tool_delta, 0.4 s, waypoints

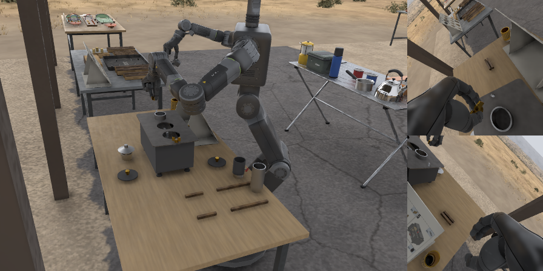R -173 541 2058, 0 100 0, -79 0 -61, 34, tips 15 22 124, 24 71 125, 6 72 125, -10 40 66, -21 39 60. L -209 592 1554, 5 99 -9, 49 -11 -87, 9, tips 15 -35 124, 23 -60 125, 6 -59 125, -10 -43 56, -22 -42 51. Base. Camera 883, 2 45 89, 100 -4 0

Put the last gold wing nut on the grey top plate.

R500500500500500500499t500500500i500500500m500500500r500500500l500500500 L510481517500503452491t500485495i499508497m499509495r500500500l501500500 B500500500
